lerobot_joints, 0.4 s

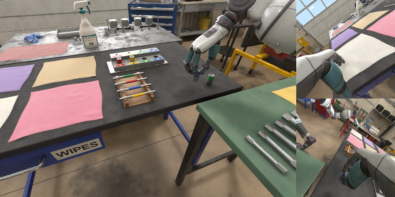R joints 120 70 -72 97 122 -84 -61, 676 -369 945, 0 0 -100, 1 100 0, 15, tips 21 39 153, 30 71 155, 6 76 154. L joints 34 60 32 117 64 -90 9, 598 579 891, 0 0 -100, -100 0 0, 119, tips 21 13 152, 30 -130 154, 6 -130 154. Torso joints 276. Base. Head -17 41. Camera 260 -25 1233, 72 -22 -66, -30 -96 0
{"right_j1.pos": 119.8, "right_j2.pos": 70.0, "right_j3.pos": -71.6, "right_j4.pos": 97.4, "right_j5.pos": 122.0, "right_j6.pos": -84.2, "right_j7.pos": -60.6, "right_grip.pos": 12, "right_thumb_x.pos": 21.4, "right_thumb_y.pos": 38.7, "right_thumb_z.pos": 153.0, "right_index_x.pos": 30.3, "right_index_y.pos": 71.4, "right_index_z.pos": 155.0, "right_middle_x.pos": 6.0, "right_middle_y.pos": 76.0, "right_middle_z.pos": 154.5, "left_j1.pos": 34.3, "left_j2.pos": 59.7, "left_j3.pos": 31.6, "left_j4.pos": 116.5, "left_j5.pos": 64.3, "left_j6.pos": -90.5, "left_j7.pos": 8.6, "left_grip.pos": 100, "left_thumb_x.pos": 21.4, "left_thumb_y.pos": 13.5, "left_thumb_z.pos": 151.9, "left_index_x.pos": 29.9, "left_index_y.pos": -129.6, "left_index_z.pos": 153.6, "left_middle_x.pos": 5.7, "left_middle_y.pos": -130.1, "left_middle_z.pos": 154.5, "t1.pos": 276.2, "forward.pos": 0.0, "left.pos": 0.0, "turn_left.pos": 0.0, "pan.pos": -17.2, "tilt.pos": 41.2}

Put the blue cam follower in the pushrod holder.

{"right_j1.pos": 122.7, "right_j2.pos": 63.7, "right_j3.pos": -70.2, "right_j4.pos": 90.0, "right_j5.pos": 121.2, "right_j6.pos": -88.3, "right_j7.pos": -59.4, "right_grip.pos": 0, "right_thumb_x.pos": 23.4, "right_thumb_y.pos": 54.2, "right_thumb_z.pos": 149.5, "right_index_x.pos": 29.3, "right_index_y.pos": 61.4, "right_index_z.pos": 152.0, "right_middle_x.pos": 6.0, "right_middle_y.pos": 70.1, "right_middle_z.pos": 152.5, "left_j1.pos": 34.3, "left_j2.pos": 59.8, "left_j3.pos": 31.5, "left_j4.pos": 116.4, "left_j5.pos": 64.4, "left_j6.pos": -90.5, "left_j7.pos": 8.6, "left_grip.pos": 100, "left_thumb_x.pos": 21.4, "left_thumb_y.pos": 13.5, "left_thumb_z.pos": 151.9, "left_index_x.pos": 29.9, "left_index_y.pos": -129.6, "left_index_z.pos": 153.6, "left_middle_x.pos": 5.7, "left_middle_y.pos": -130.1, "left_middle_z.pos": 154.5, "t1.pos": 275.6, "forward.pos": 0.0, "left.pos": 0.0, "turn_left.pos": 0.0, "pan.pos": -17.2, "tilt.pos": 41.2}
